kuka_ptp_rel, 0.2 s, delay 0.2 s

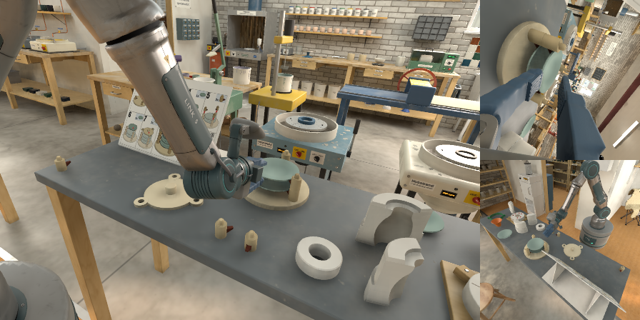R joints 40 26 130 -46 -53 106, 572 -278 987, 95 -5 -32, 32 2 95, 31. Torso joints 118. Base. Camera -14 -467 1316, 82 34 -46, 41 -91 6

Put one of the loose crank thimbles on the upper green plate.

PTP_REL {A1 -4.99, A2 -3.89, A3 3.49, A4 1.79, A5 5.31, A6 -5.07}
